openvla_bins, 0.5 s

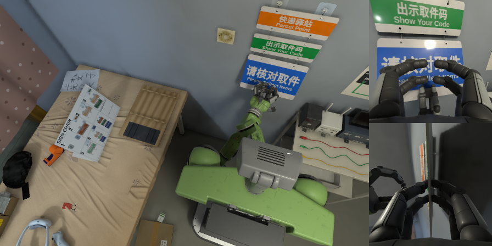R 447 -185 1221, 8 -70 -71, 35 -65 68, 0, tips 18 -6 146, 18 7 146, -18 7 145, -18 -6 146. L 422 -184 1120, 52 -82 22, 84 46 -28, 10, tips 18 13 130, 18 -13 131, -18 -13 130, -18 13 131. Base. Camera 1416, -7 -42 -90

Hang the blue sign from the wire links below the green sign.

130 124 135 129 129 128 0 128 128 128 128 128 128 128 128 128 128 128 128 128 128 128 128 128 128 20 128 128 128 128 128 128 128 128 128 128 128 128 128 128 128
